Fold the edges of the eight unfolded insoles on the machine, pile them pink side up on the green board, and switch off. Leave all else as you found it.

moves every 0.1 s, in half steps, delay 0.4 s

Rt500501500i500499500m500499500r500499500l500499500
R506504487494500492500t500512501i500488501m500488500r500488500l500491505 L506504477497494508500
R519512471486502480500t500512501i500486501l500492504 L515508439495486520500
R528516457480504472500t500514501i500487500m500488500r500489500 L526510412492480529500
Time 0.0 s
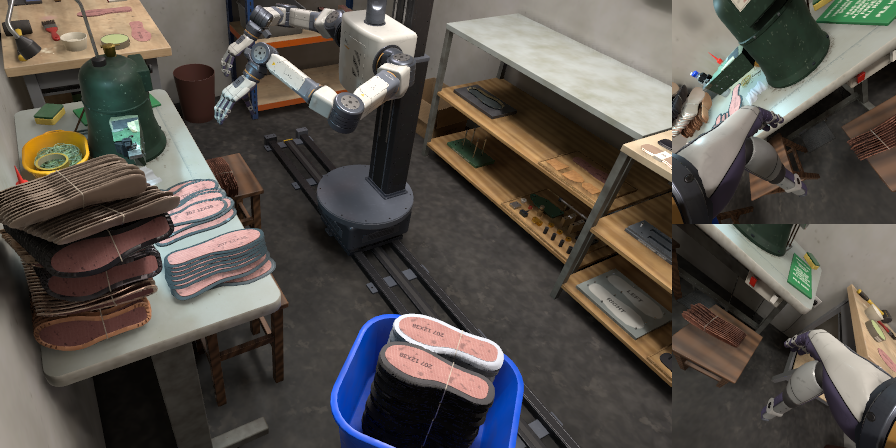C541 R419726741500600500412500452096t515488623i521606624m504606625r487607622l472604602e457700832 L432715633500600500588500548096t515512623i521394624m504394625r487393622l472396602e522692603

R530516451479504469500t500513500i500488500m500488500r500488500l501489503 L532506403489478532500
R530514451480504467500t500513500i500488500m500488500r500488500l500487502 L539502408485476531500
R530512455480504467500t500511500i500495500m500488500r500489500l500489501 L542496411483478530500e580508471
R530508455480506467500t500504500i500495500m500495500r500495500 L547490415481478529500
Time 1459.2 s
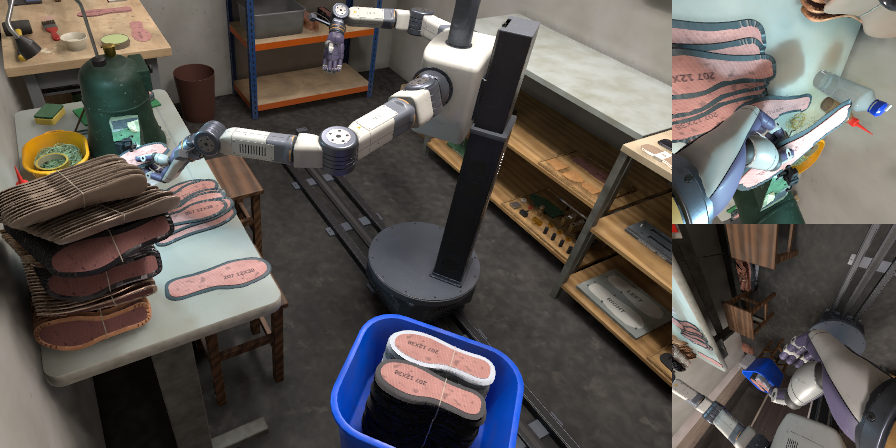C541 R507696709498498400486599499047t515516624i521578625m504577626r488578622l472580609e595674763 L386699533404500527507403523000t515461625i520446625m504449625r487453622l472451609e516674521

L511500517500510500500
L510500514500512500500
L508500513500514500500
L510500514500514500500
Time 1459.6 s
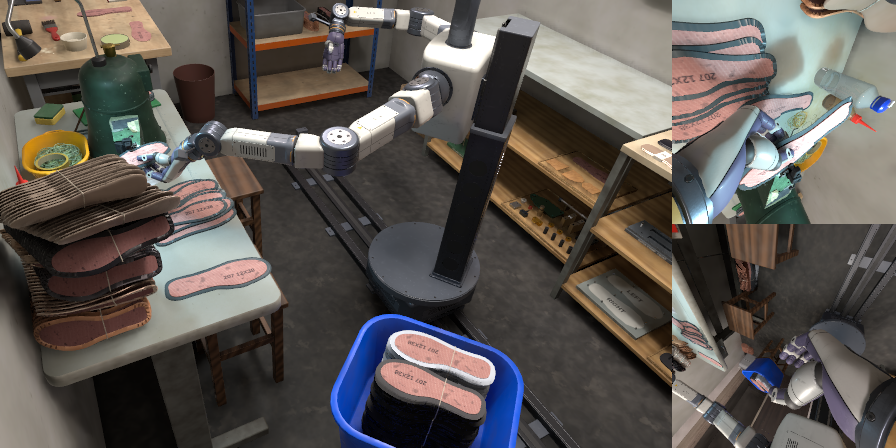C541 R507696709498499400486599499047t515516624i521578625m504577626r488578622l472580609e595674763 L387699535405500532508403522000t515461625i520446625m504449625r487453622l472451609e517673520

L510498514500514500500
L510498514500514500500
L511498512500514500500
L512500513500514500500
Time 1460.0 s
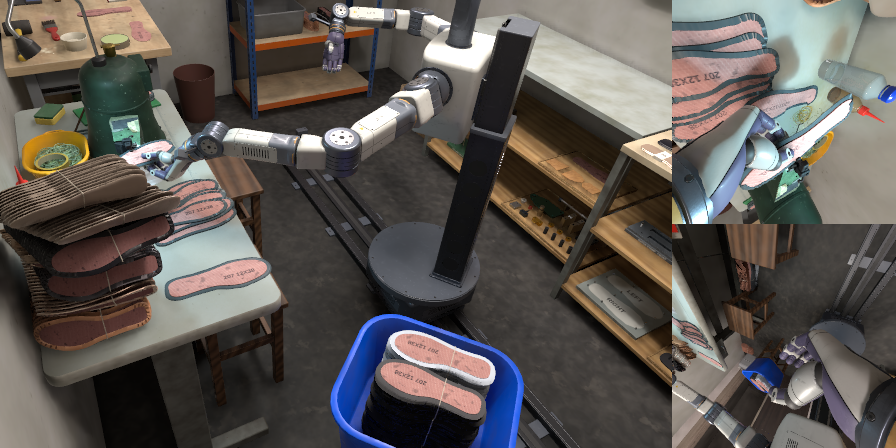C541 R507696709498499400486599499047t515516624i521578625m504577626r488578622l472580609e595674763 L389699538408500539510403522000t515461625i520446625m504449625r487453622l472451609e518673519

L512500513500514500500
L512500513500514500500
L515500512500512500500
L515500512500510500500
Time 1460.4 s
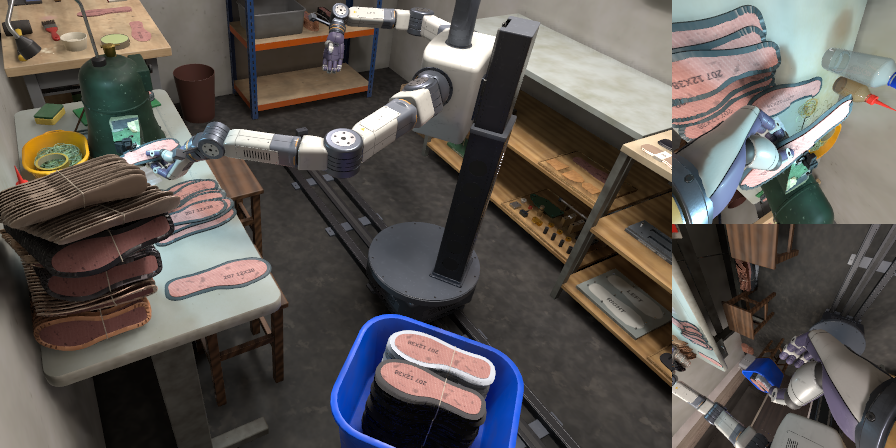C541 R507696709498498400486599499047t515516624i521578625m504577626r488578622l472580609e595674763 L391699540411500546511403521000t515461625i520446625m504449625r487453622l472451609e519673518

L518500510500510500500
L518500510500512500500
L516500508500512500500
L516500508500512500500
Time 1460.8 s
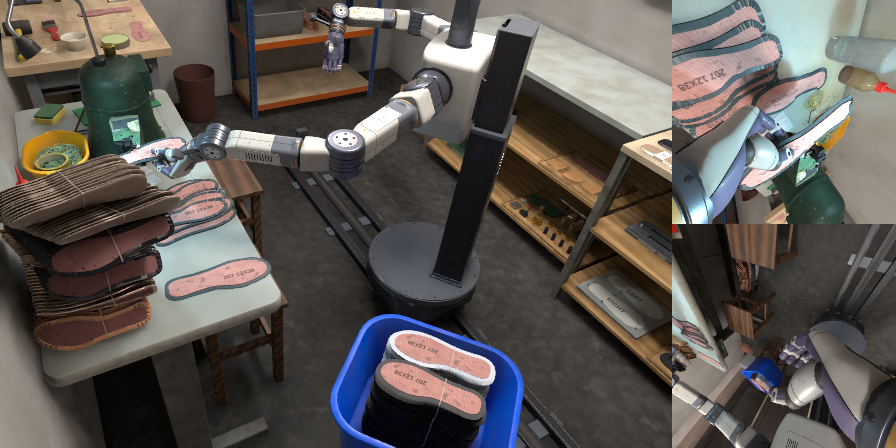C541 R507696709498498400486599499047t515516624i521578625m504577626r488578622l472580609e595674763 L394699543416500554513403520000t515461625i520446625m504449625r487453622l472451609e520673517

L519500507500510500500
L519500507500510500500
L514498503
L508500503500504500500
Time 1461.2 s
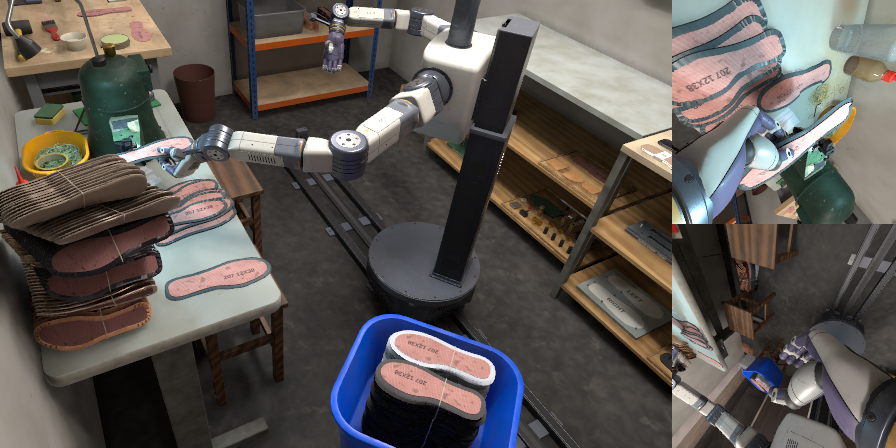C541 R507696709498498400486599499047t515516624i521578625m504577626r488578622l472580609e595674763 L397699545420500560515403519000t515461625i520446625m504449625r487453622l472451609e522673516

hold
hold
hold
hold
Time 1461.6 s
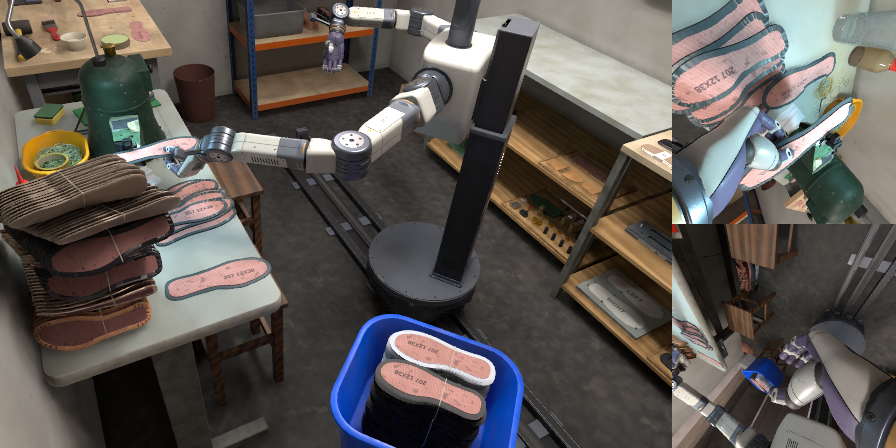C541 R507696709498498400486599499047t515516624i521578625m504577626r488578622l472580609e595674763 L401699547424500565516403518000t515461625i520446625m504449625r487453622l472451609e524672514

L518500496
L539498492
R503500499 L558494493
L567492502501500498500
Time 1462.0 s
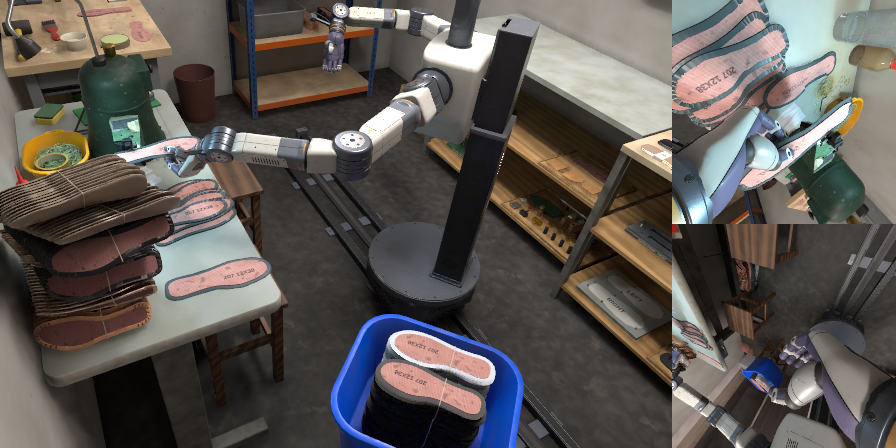C541 R507696709498498400486599499047t515516624i521578625m504577626r488578622l472580609e595674763 L401699547424500565516403518000t515461625i520446625m504449625r487453622l472451609e524672514

R503500499500502500500 L574490511
L579492521t498484494r500500499
R503500499 L580490532500506500500e560462474
L577490546500512500500e551472482
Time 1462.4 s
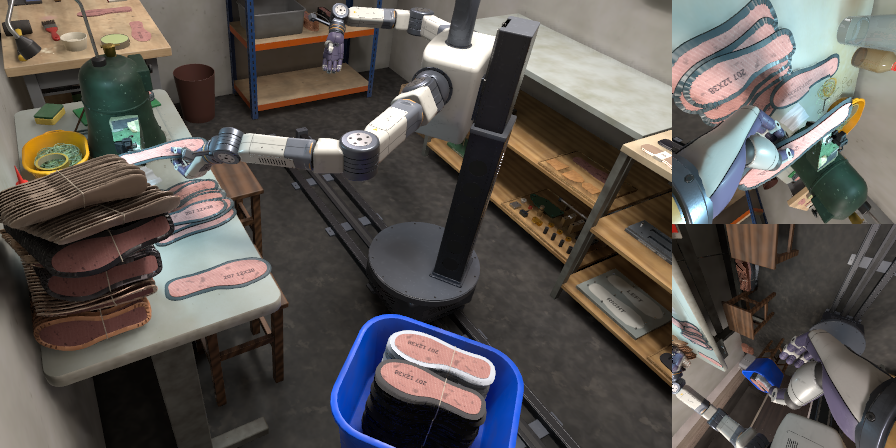C541 R507696709498498400486599499047t515516624i521578625m504577626r488578622l472580609e595674763 L407699546424500565516403518000t515461625i520446625m504449625r487453622l472451609e530668510

R503500499 L572494572500524500500e534486488
L567500593500534500500
L564498609500542500500
R501500498500502500500 L564500613500544500500
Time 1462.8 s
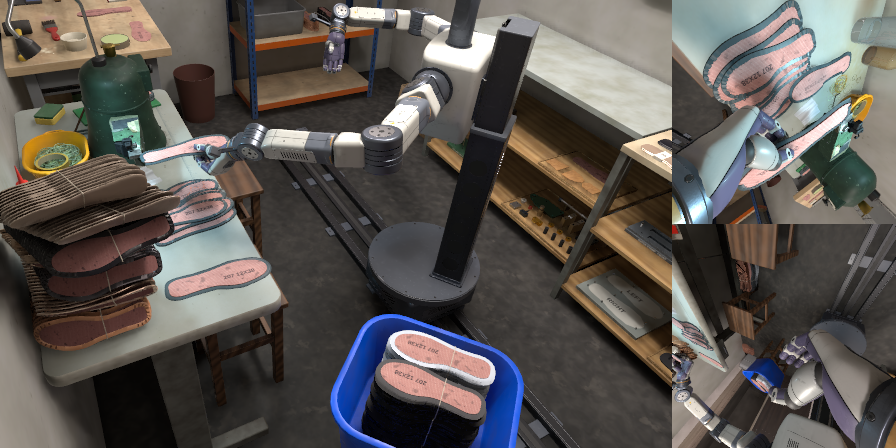C541 R507696709497498400486599499047t515516624i521578625m504577626r488578622l472580609e596674764 L423697549425500566515403518000t515461625i520446625m504449625r487453621l472451609e542660504

R503500499 L567498612500544500500r500500501
L569500611500544500500
R503500499 L571498612500546500500
L572500610500546500500
